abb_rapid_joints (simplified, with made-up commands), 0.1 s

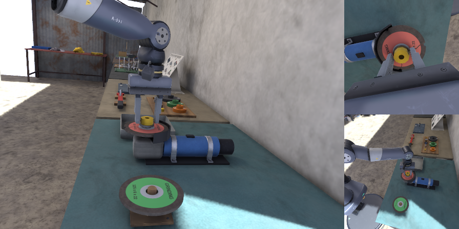R joints -37 49 54 0 77 113, 522 350 119, 1 1 -100, -97 -24 -1, 43. Torso joints 491. Camera 532 -298 320, 9 96 -27, 99 -6 10
MoveAbsJ [-37.1,49.1,53.6,0.1,76.8,113.2], v10, fine, tool0;
g_MoveTo 42.7;
Set_torso [490.6];

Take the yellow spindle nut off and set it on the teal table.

MoveAbsJ [-37.2,49.2,53.4,-0.1,77.0,140.4], v10, fine, tool0;
